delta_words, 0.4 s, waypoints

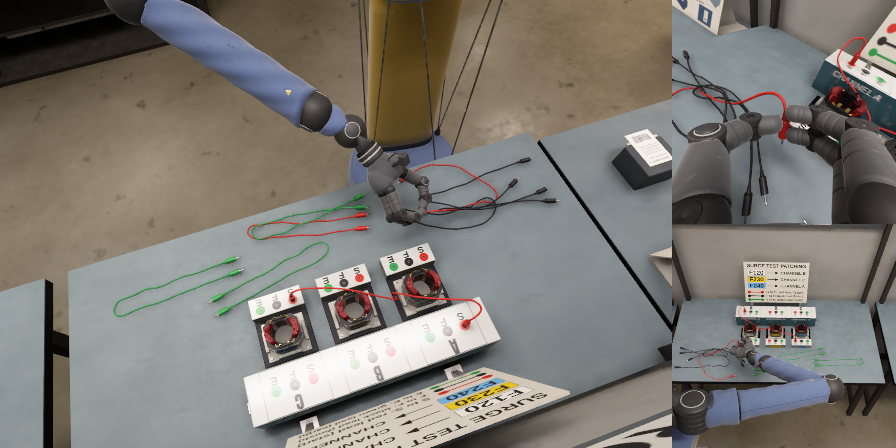R 168 882 484, 65 53 -55, -58 -13 -81, 3, tips 0 -13 159, 15 11 160, -15 13 161. Base. Camera 992, -4 89 46, 100 5 0

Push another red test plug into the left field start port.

R right 4 down 6 near 74 tipnear 13 cw 17 tipright 19 close 3t500508495i500495497m500491495 B500500500
